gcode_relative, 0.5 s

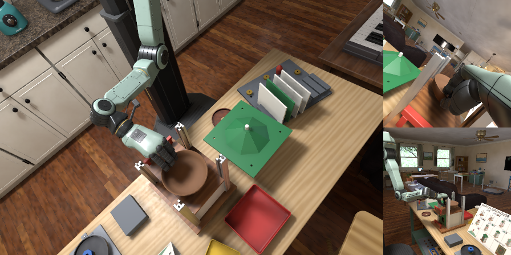R 434 -437 228, 43 1 -90, 90 4 43, 0, tips 21 44 148, 29 63 151, 5 61 148, -16 64 146. Base. Camera 770 -559 915, -43 31 -85, 78 60 -18

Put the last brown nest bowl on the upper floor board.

G91 G1 X0.0 Y-0.5 Z-3.3 A0.2 B0.1 C0.5 S0.0
M100 (index) -0.5 0.7 0.5
